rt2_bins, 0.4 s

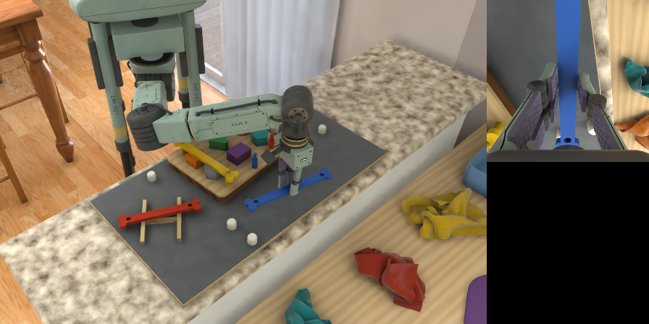R 717 262 93, 0 0 -100, 98 22 0, 21. Base. Camera 1500 -88 954, -71 20 -68, 28 96 0

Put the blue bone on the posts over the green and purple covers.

0 89 111 152 129 127 67 254 128 128 128
